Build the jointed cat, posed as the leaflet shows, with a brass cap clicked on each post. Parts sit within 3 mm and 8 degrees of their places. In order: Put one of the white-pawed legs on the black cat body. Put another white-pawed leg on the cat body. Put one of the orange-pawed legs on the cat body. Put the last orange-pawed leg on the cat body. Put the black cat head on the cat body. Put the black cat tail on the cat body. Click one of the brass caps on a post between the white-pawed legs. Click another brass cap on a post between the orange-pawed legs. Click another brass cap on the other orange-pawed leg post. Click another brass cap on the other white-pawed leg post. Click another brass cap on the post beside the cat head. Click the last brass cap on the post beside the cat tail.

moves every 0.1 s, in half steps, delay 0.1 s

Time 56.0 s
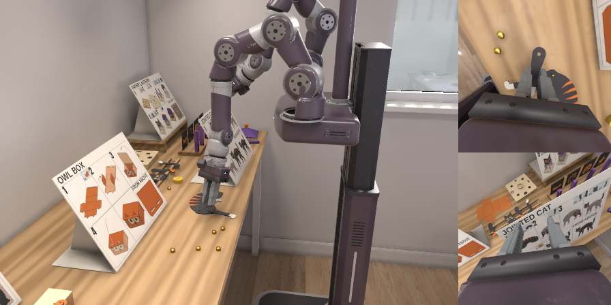C519 R492588658438567541555500583050e555485640 L482656563481596480427500568017e502532572

L517500525500538500500e525502507
L518500526502538501500e523502506
L518500526502538501500
L517500525500538500500
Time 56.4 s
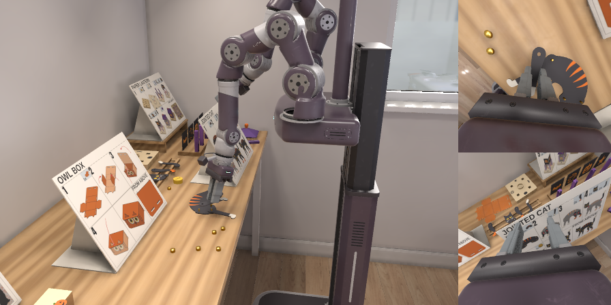C519 R492588658438567541555500583050e555485640 L486656569476596486449500586017e507532574

L517502525500540500500
L517502525502540501500e520502503
L517502525502538501500e515502505
L518502526501538498500e507502509
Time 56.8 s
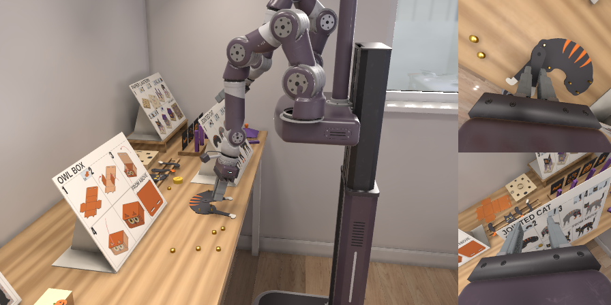C519 R492588658438567541555500583050e555485640 L489657575473596493475500597017e512532575

L518504526501538498500e507502509
L518506526502538501500e507506509
L517510525502536501500e502510511
L513520517501528498500e493520513
